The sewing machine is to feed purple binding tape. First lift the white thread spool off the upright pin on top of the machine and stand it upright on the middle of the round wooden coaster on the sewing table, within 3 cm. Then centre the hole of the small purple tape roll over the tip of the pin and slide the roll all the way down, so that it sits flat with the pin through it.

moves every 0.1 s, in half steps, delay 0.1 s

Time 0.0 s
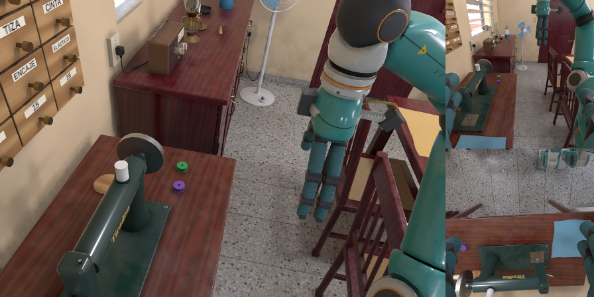C540 R543584340501600500486500401126t500425646i512574647m488574647e606562355 L505578233514515598599502485126t500575645i512426647m488426647e504637148

hold
R500504500 L500504500
R497512501e499510497 L497512501e497512501
R497522501e496522498 L497524501e496524500
R497532501e493534501 L497534501e493534501
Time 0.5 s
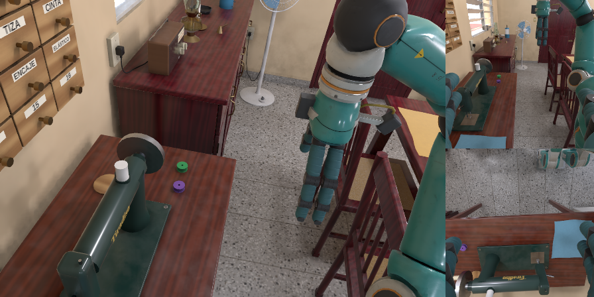C540 R543586340501600500486500401126t500425646i512574647m488574647e606562355 L505580234514515598599502485126t500575645i512426647m488426647e504638148

R500540500501500498500e494542504 L498540499501500498500e494540499
R500550500e496548507 L500548500e494548499
R497554501e497548510 L500550500500500500500e496550498
R493550501498500499500e492544507 L500546500e496544500
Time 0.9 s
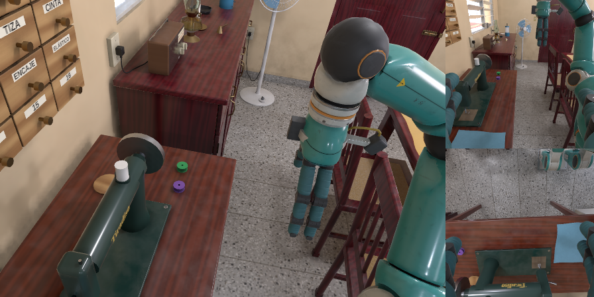C540 R542596340501600500486500401126t500425646i512574647m488574647e605571356 L505589234514514598599501485126t500575645i512426647m488426647e503648148

R488546501497500496500e487540503 L500542500e494540499
R486548502498500495500e482538500 L500540500e494540499
R487550503500500496500e481538502 L500540500e494540499
R487548503500500496500e483538502 L500542500e496542500
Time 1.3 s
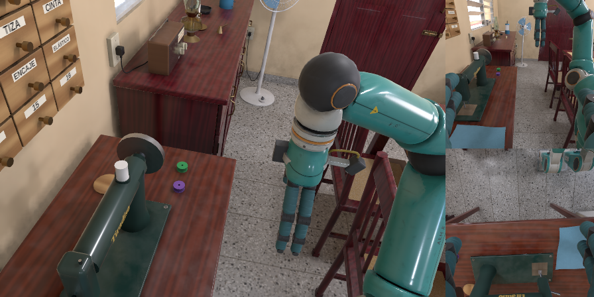C540 R540606340504600499486499401126t500425646i512574647m488574647e603580357 L505599234514514598599501485126t500575645i512426647m488426647e502657147

R487546503500500496500e483538502 L500540500e496540500
R486548502498500495500e481538502 L500542500e494542499
R486550502498500495500e481540502 L500544500e494544499
R486552502500500496500e480540503 L500544500e493544501
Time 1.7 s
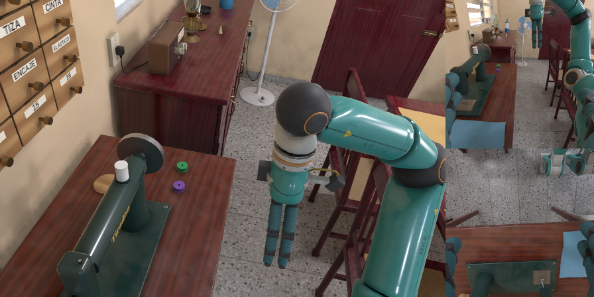C540 R537617341508600498486499401126t500425646i512574647m488574647e599589358 L505608234514514598599501485126t500575645i512426647m488426647e501666147

R486548502500500496500e481540502 L500540500e493540501
R486548502500500496500e481540502 L500538500e491538500
R483552502498500495500e480542503 L500542500e492542498
R483552502e480542503 L500542500e491542500
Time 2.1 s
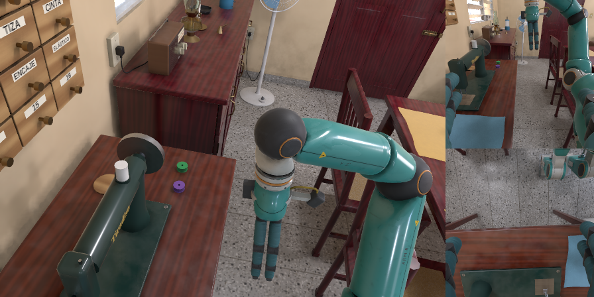C540 R534628341511599498486500401126t500425646i512574647m488574647e595598358 L505617234514514598599501485126t500575645i512426647m488426647e499675147

R483552502500500496500e480542503 L500540500e491540500
R485550503500500496500e479542502 L500538500e489538499
R483554502498500495500e476544503 L500540500e489540499
R481556502498500495500e476546503 L500540500e489540499
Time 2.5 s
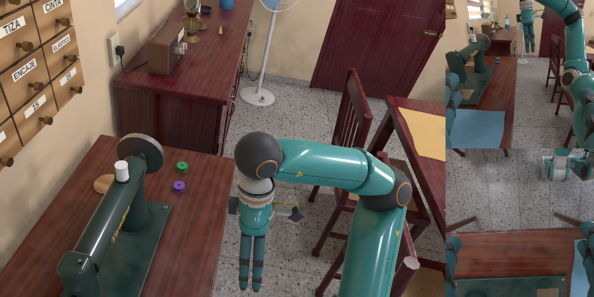C540 R531639342515599497486500401126t500425646i512574647m488574647e590607359 L505626234514514598599501485126t500575645i512426647m488426647e497684147

R483548502500500496500e478544500 L503534499e487534500
R487534503e481540497 L503524499e484524501
R495520502499500497500e489524499 L503514499499500502500e490514502
Re496506500 L503504499e497504501
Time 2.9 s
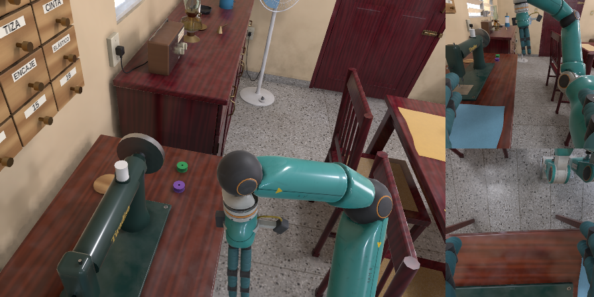C540 R527649342518598497486500401126t500425646i512574647m488574647e586617359 L505633234514515598599501485126t500575645i512426647m488426647e494692147

R500502500500500500500 Le501502498
R498504499
hold
hold
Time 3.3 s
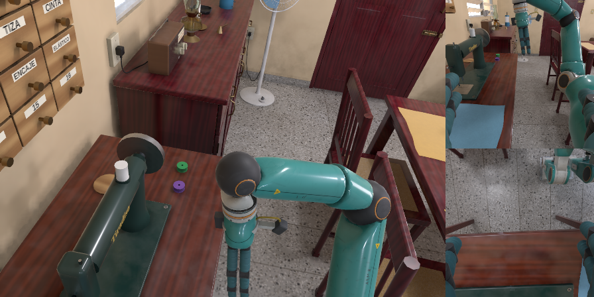C540 R527649342518598497486499401126t500425646i512574647m488574647e585618359 L505633233514515598599502485126t500575645i512426647m488426647e494692147

hold
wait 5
R490506515500488509500t500506500i500494500m500494500e494518524
R479510527501474516500t500512500i500488500m500488500e493534544
R475510535502468519500t500511500i500489500m500489500 L501500503
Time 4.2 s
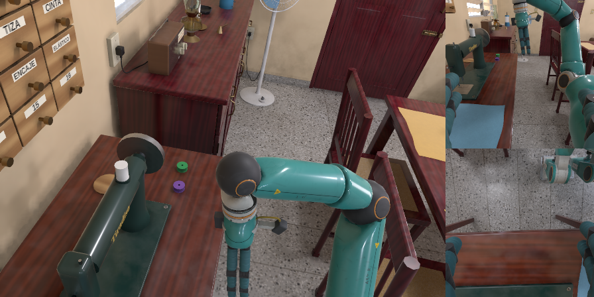C540 R526649343516599498489499401126t500426646i512572647m488572647e585619361 L505633233514515598599502485126t500575645i512426647m488426647e494692147

R475508532503470520500t500510499i500490499m500490499
R475508532505470521500t500507500i500489500m500489500e503526524
R475508535508468520500t500506500i500489500m500489500e504526522
R476506533509468518500t500505500i500488500m500488500
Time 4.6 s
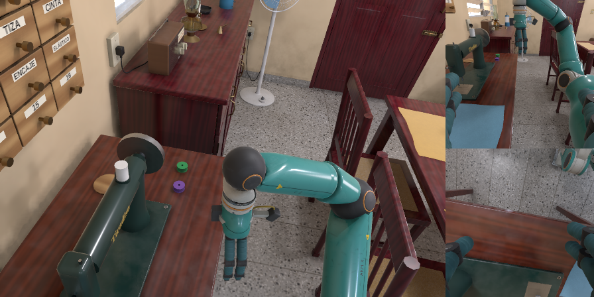C540 R520651350501600501513501401101t500440646i512558647m488558647e584626369 L505633234514515598599502485126t500575645i512426647m488426647e494692147

R475504532510468516500t500506500i500489500m500489500
R475504532511468517500t500507500i500489500m500489500e501524521
R475504530512468515500t500508500i500488500m500488500e510514512
R477502531513468514500t500509500i500488500m500488500e512510506
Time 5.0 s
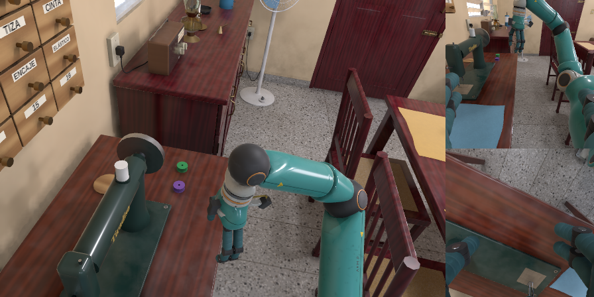C540 R515653357487599507536511407080t500447646i512544647m488544647e584632374 L505633234514515598599502485126t500575645i512426647m488426647e494692147

R475500530515470514500t500509500i500490500m500490500e513508505
R475500530515470514500t500509500i500495500m500495500e513508505
R478498529516470513500t500509500i500497500m500497500e508514511
R477498527519470512500t500507500i500499500m500499500
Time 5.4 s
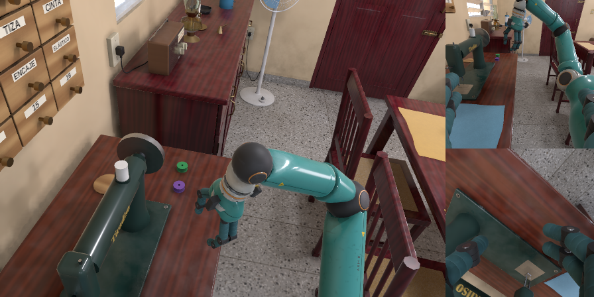C540 R509653364474596512555525420058t500457646i512533647m488533647e587634375 L505633234514515598599502485126t500575645i512426647m488426647e494692147

R476498526519470512500t500507499i500492499m500492499e504516509
R477498527520470510500t500503500i500499500m500499500e512506502
R479494527521470511500t500507499i500495499m500495499e509510505
R478494525521470511500t500503500i500503500m500503500e503516511
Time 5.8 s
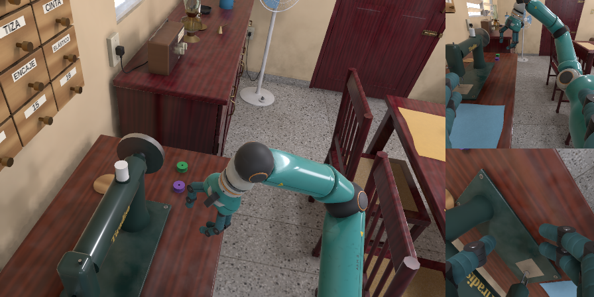C540 R504652370463591517569540439046t500465645i512528646m488528646e588637377 L505633234514515598599502485126t500575645i512426647m488426647e494692147

R476496524520472508500
R477494522523472507500
R480492521525472508500
R480492521525472508500
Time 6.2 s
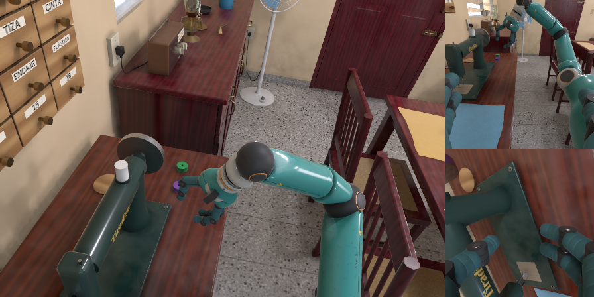C540 R498651375452585522576553463045t500468645i512530646m488530646e588640379 L505633234514515598599502485126t500575645i512426647m488426647e494692147

R478492520524474506500
R477492518526474507500
R480490517526474507500
R483488516526474507500
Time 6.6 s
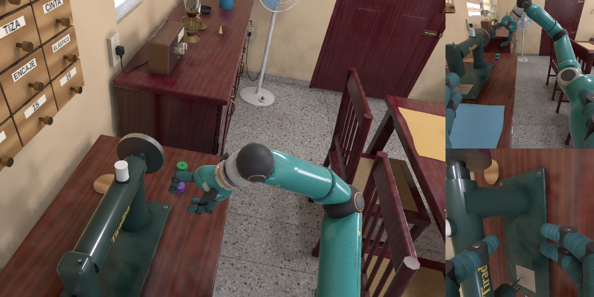C540 R493649380443578526578561490046t500468645i512531646m488531646e589642380 L505633234514515598599502485126t500575645i512426647m488426647e494692147

R480490517527476505500
R479490514529476506500
R478488511529476506500
R481486511529478504500
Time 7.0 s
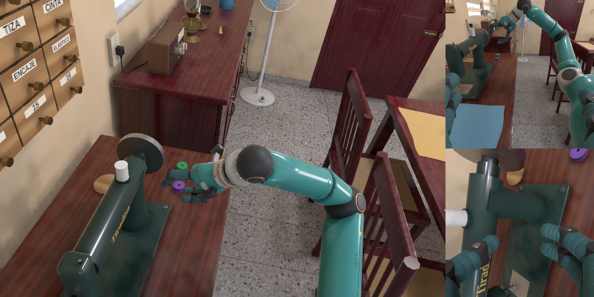C540 R489646383434569529575564518046t500468645i512531646m488531646e591643381 L505633234514515598599502485126t500575645i512426647m488426647e494692147

R481486511529478504500
R482486509529478504500
R482486509529478504500
R483486507532478503500
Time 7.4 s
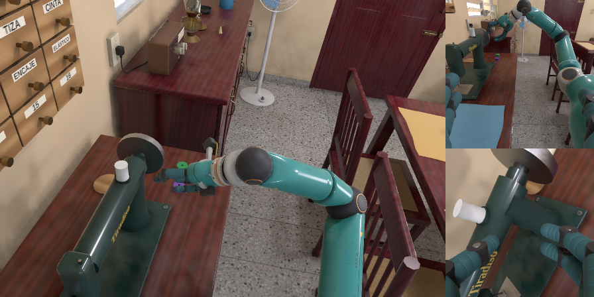C540 R485643385427560532568559544046t500468645i512531646m488531646e591644381 L505633234514515598599502485126t500575645i512426647m488426647e494692147

R483484507532480503500
R482484504530482502500
R481484502532482503500
R483486502532480503500
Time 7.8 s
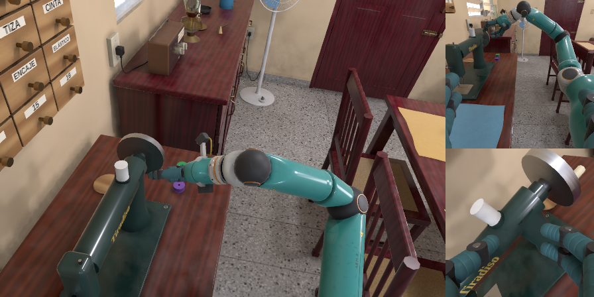C540 R481640387421551533558547566046t500468645i512531646m488531646e592644381 L505633234514515598599502485126t500575645i512426647m488426647e494692147

R486484502532482503500
R485482499532482503500e498508504
R484484496532484503500
R483484498535484502500
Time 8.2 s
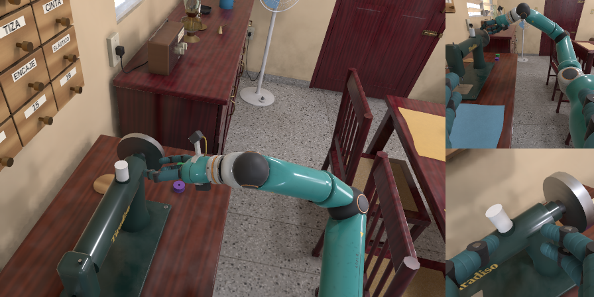C540 R477636387415541532546530584046t500468645i512531646m488531646e592645381 L506633234514515598599502485126t500575645i512426647m488426647e494692147

R486482497535484502500
R487482495532484503500
R488484494530486502500
R491490495520492501500
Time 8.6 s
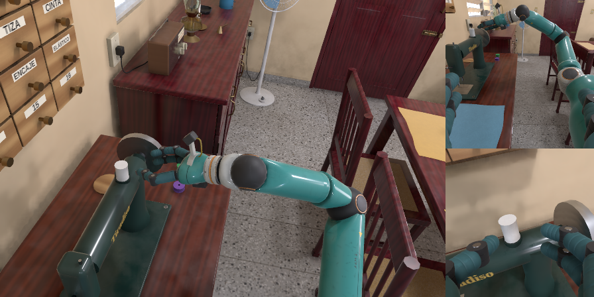C540 R473632386410531531535508593046t500468645i512531646m488531646e592646381 L505633234514515598599502485126t500575645i512426647m488426647e494692147

hold
R500500500
hold
R498504499
R480516499
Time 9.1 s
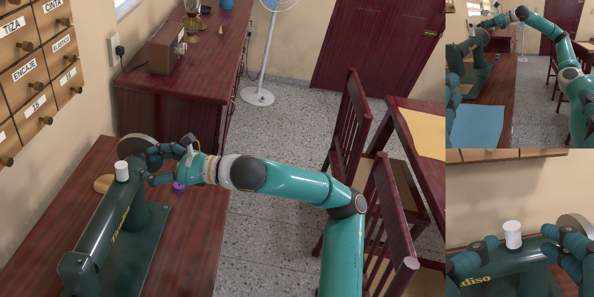C540 R472631385409528530531500595046t500468645i512531646m488531646e592646381 L505633234514515598599502485126t500575645i512426647m488426647e494692147

R462532499
R456534502
R457528505
R462522508
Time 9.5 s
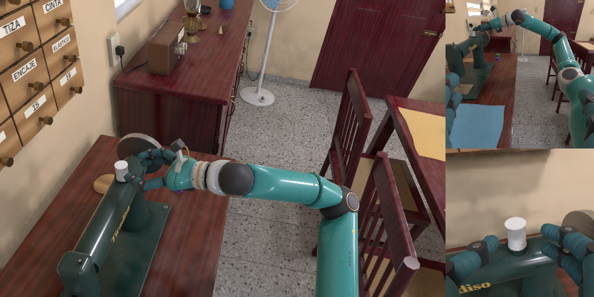C540 R466636385409528530531500595046t500468645i512531646m488531646e587647383 L505633234514515598599501485126t500575645i512426647m488426647e494692147

R466516509
R478510507
hold
hold
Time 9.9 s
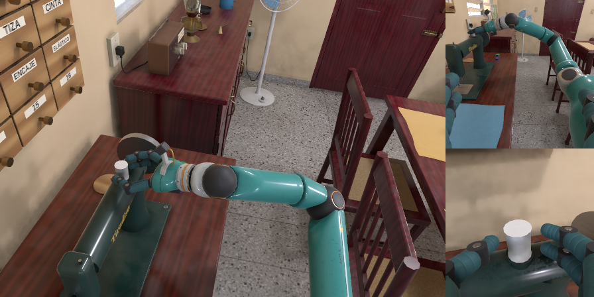C540 R459640387409528530531500595046t500468645i512531646m488531646e581649385 L505633234514515598599501485126t500575645i512426647m488426647e494692147

hold
Rt500504500i500496500m500496500
Rt500505500i500495500m500495500
hold
Rt500505500i500495500m500495500
